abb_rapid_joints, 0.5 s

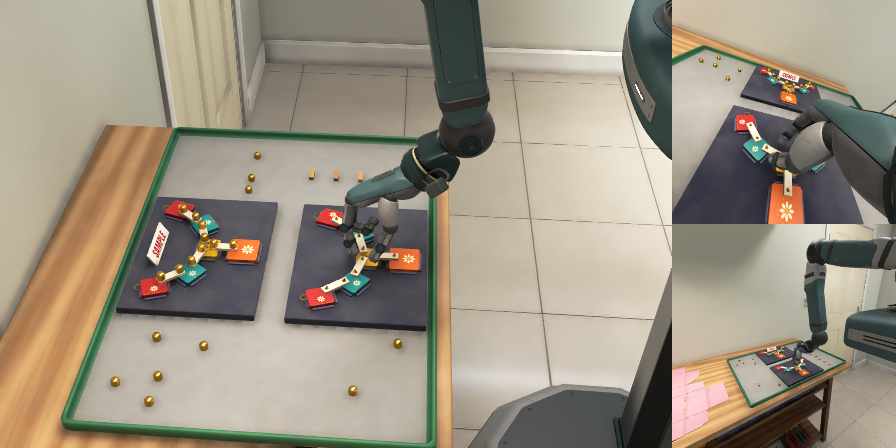R joints -8 67 124 -53 32, 486 92 62, 10 34 -93, 95 -30 0, 6, tips 15 31 124, 15 62 125, 7 43 74. Torso joints 875. Base. Camera 429 1045 945, 8 -75 -66, -100 -10 -1
MoveAbsJ [-8.1,67.0,124.2,-52.9,32.5], vmax, fine, tool0;
g_MoveTo 6.5;
Set_thumb [15.1,31.4,124.4];
Set_index [15.3,62.4,125.3];
Set_middle [6.6,43.2,73.8];
Set_torso [875.1];
Set_base [0.0,0.0,0.0];

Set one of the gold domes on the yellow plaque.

MoveAbsJ [-8.0,67.0,124.2,-52.9,32.5], vmax, fine, tool0;
g_MoveTo 71.2;
Set_thumb [15.0,-11.7,123.4];
Set_index [15.0,105.2,123.9];
Set_middle [6.6,43.2,73.1];
Set_base [-0.1,0.0,0.0];
